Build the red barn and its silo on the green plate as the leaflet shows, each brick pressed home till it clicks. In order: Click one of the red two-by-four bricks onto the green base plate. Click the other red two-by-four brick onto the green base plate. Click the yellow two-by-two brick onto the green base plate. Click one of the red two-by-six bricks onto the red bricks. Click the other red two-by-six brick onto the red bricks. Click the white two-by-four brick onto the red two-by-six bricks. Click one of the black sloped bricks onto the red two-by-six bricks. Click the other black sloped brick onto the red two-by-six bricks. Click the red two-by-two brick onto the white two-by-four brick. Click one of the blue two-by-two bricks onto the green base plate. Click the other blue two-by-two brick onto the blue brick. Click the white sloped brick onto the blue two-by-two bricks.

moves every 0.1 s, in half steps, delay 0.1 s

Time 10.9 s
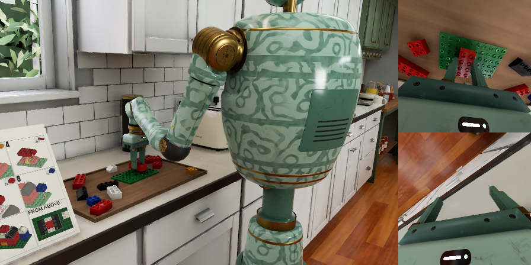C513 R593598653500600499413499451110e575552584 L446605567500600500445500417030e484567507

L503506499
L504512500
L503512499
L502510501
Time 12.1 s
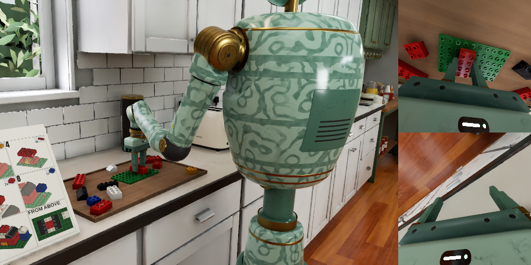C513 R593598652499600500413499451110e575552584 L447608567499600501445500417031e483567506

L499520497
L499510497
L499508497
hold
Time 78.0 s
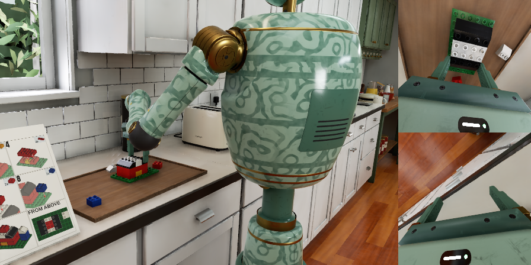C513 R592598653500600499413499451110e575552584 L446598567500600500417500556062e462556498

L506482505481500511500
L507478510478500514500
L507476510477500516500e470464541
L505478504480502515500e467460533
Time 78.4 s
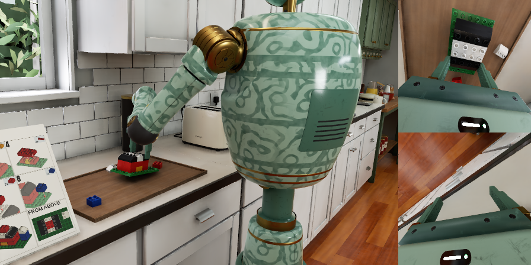C513 R592598653500600499413499451110e575552584 L448594569491599486417500556062e460554504

L502484501487500509500e477468525
L502490501494500504500
L500496500497500501500
hold
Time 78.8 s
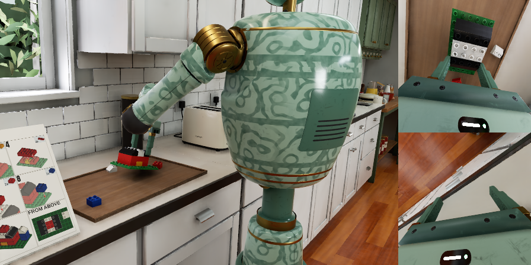C513 R592598653500600499413499451110e575552584 L448592569485596478417500556062e455547509

hold
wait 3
L501500498501500498500
L499502497504500497500e494498490
L497506496509500495500e491498478
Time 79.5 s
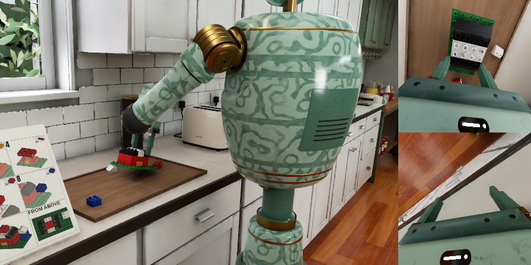C513 R592598653500600499413499451110e575552584 L448592569485596478417500556062e455547509

L496510494513500491500
L496512494517500488500
L496512494518500491500
L496512494516500490500
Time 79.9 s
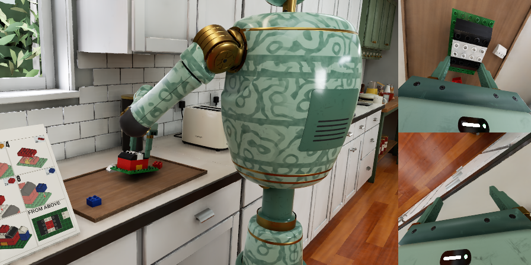C513 R592598653500600499413499451110e575552584 L447594568492599487417501556062e455549503

L496510494515500492500
L497510496511500494500
L499512497507500494500
L501512498
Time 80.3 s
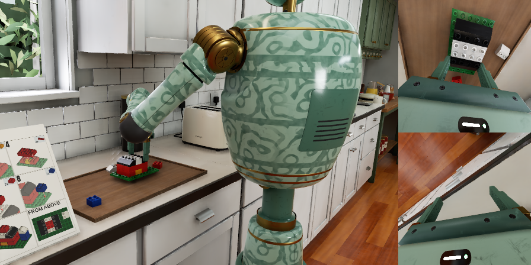C513 R592598653500600499413499451110e575552584 L446597567498600499417499556062e456551497

L501510498
hold
hold
hold
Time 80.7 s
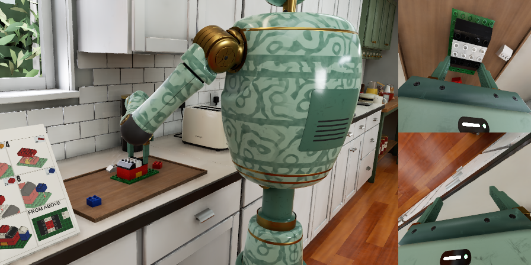C513 R592598653500600499413499451110e575552584 L446599567500600500417500556062e457552496

L500502500500500500513
hold
hold
L501498498
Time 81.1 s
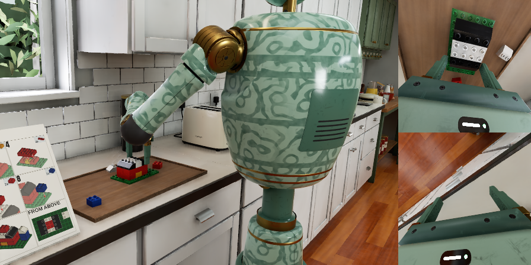C513 R592598653500600499413499451110e575552584 L446599567500600500417500556075e457552496

hold
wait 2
L500480500
L502460501500498500494
L511448514500492500500
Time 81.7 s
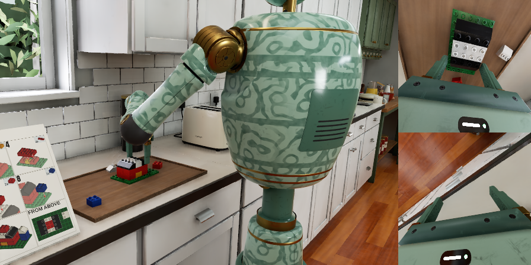C513 R592598653500600499413499451110e575552584 L446598567500600500417500556075e456551496

L527448532500484500482
L543464558498472499500
L556488575498462499471e521502578
L556506577500460500500e535510576
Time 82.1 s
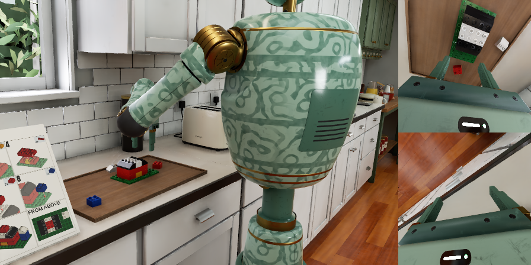C513 R592598653500600499413499451110e575552584 L452588574500600500411500545057e454547504

L552520569500466500500e540512565
L531538541502480501500
L513554515502492501500
L504552502503496499500
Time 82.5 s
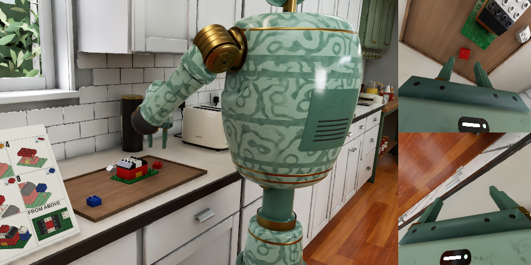C513 R593598653500600499413499451110e575552584 L462592588500600499402500522046e462550518

L500540500
L500524500
hold
L499500497
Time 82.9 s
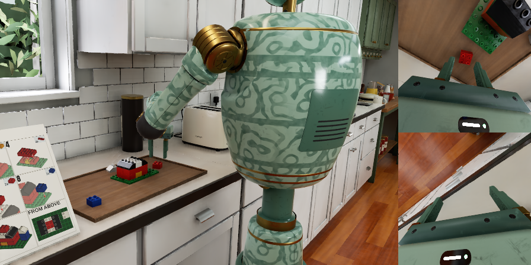C513 R592598653500600499413499451110e575552584 L463601589500600500402500520046e465553517

hold
hold
hold
L498516499
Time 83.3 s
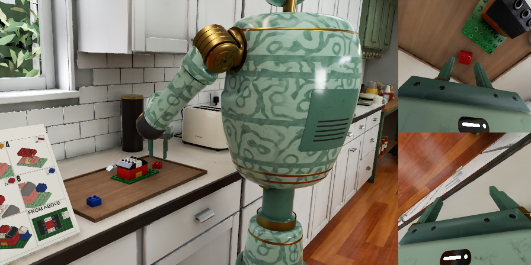C513 R592598653500600499413499451110e575552584 L463601589500600500402500520046e465553517

L496534498
L498540499
L500534500
L501518498
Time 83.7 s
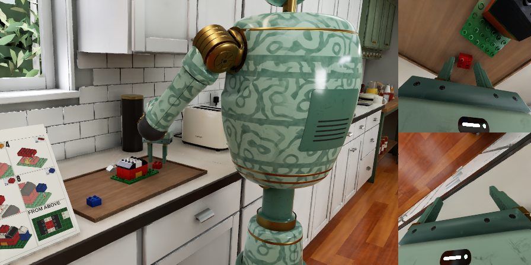C513 R592598653500600499413499451110e575552584 L462608589500600500402500520046e466554517

hold
hold
L500498500500500500460
L500498500500500500460
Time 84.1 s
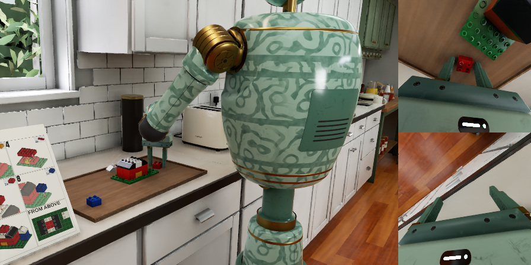C513 R592598653500600499413499451110e575552584 L462610588500600500402500520046e467555516

L502498501500502500460
L500500500500500500490
L500500500500500500490
L500498500500500500490
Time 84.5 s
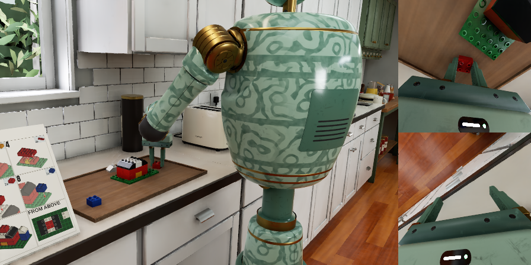C513 R592598653500600499413499451110e575552584 L462610589500600500402500521030e467554517

hold
hold
L501500498
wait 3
L500480500
L499458497
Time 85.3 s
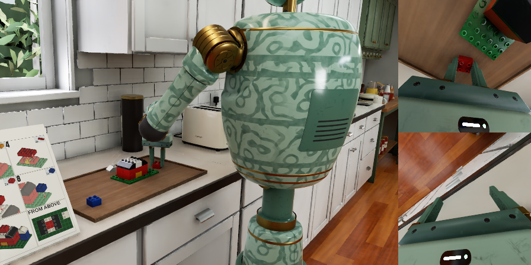C513 R592598653500600499413499451110e575552584 L462610588500600500402500521030e467554516

L492444485500506500500
L482436472500510500500
L470436455498516499500
L459444441498522499500e459480452
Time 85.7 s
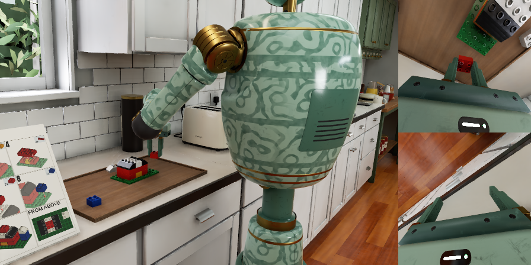C513 R593598653500600499413499451110e575552584 L459597585500600501403499526030e462552513

L451462431498526499500e463484438
L450480423498530499500e469484430
L450492423498528499500e476486429
L453500431498526499500
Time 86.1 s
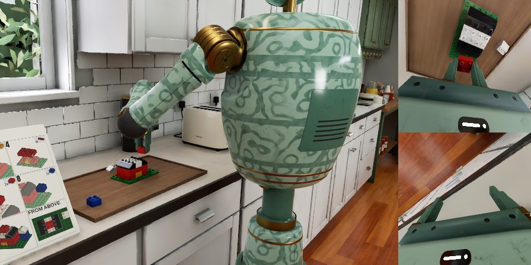C513 R592598653500600499413499451110e575552584 L449589569500600501411500545030e454548500

L468506452497518501500
L480508473499510502500
L491504487
L498500495500502500500
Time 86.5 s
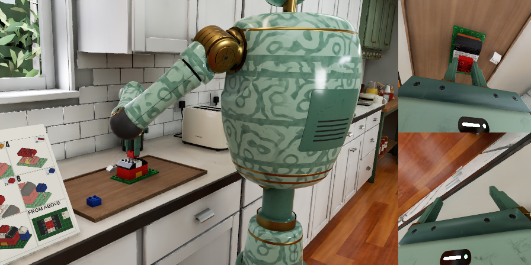C513 R592598653500600499413499451110e575552584 L442590560500600500417500555030e451547490

hold
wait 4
L498504499
L498506499
L498506499
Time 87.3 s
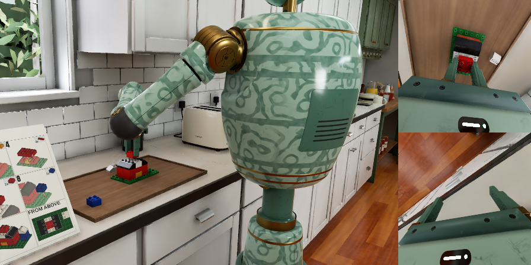C513 R592598653500600499413499451110e575552584 L442591560500600500417500556030e451547489

L500506500
L500508500
L500508500
L500510500
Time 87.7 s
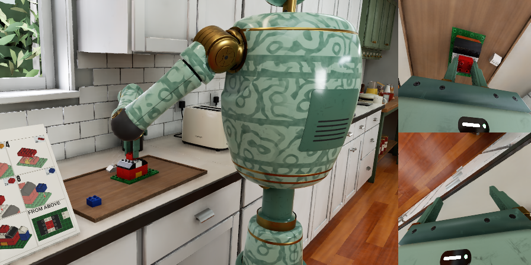C513 R592598653500600499413499451110e575552584 L441593560500600500417500556030e452547489

L501514498
L501520498
L501524498
L501524498
